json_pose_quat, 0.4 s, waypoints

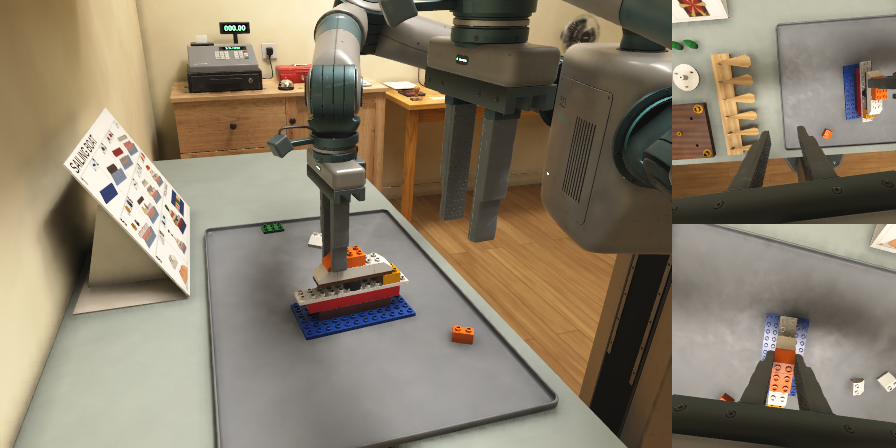R 515 118 916, 0 0 -100, 37 -93 0, 31. L 373 350 1092, 0 0 -100, 37 -93 0, 43. Camera 487 804 1295, 3 -91 -42, -100 -4 0
{"right": {"position": [0.515, 0.118, 0.916], "rotation": [0.002, -0.982, -0.190, -0.001], "gripper": 0.031}, "left": {"position": [0.373, 0.350, 1.092], "rotation": [0.000, 0.983, 0.186, 0.000], "gripper": 0.043}}

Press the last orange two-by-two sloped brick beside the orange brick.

{"right": {"position": [0.513, 0.117, 0.931], "rotation": [0.001, -0.981, -0.194, 0.000], "gripper": 0.043}}
